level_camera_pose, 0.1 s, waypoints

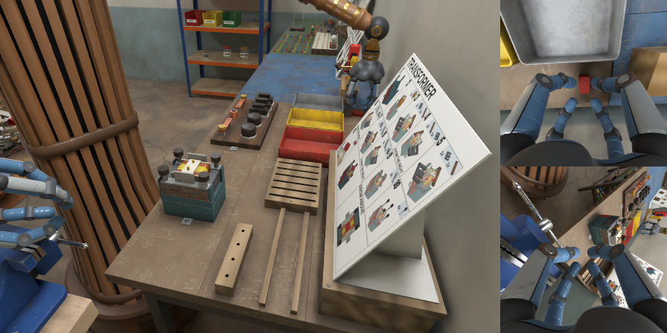R -345 357 382, 45 71 55, 86 -50 -6, 27, tips 0 -23 178, 23 0 179, 0 24 179, -23 0 179. L 446 490 1135, 0 100 0, -47 0 88, 46, tips 0 33 179, 33 0 179, 0 -32 179, -33 0 178. Base. Camera 542, 0 58 82, 100 0 0
R414589345545571555586450494027t500500500i500500500m500500500r500500500 L611623534500600500453500588046t500500500i500500500m500500500r500500500 B500500500

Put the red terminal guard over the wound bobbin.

Rt500501500i500499500 L612627534500600500453500588046
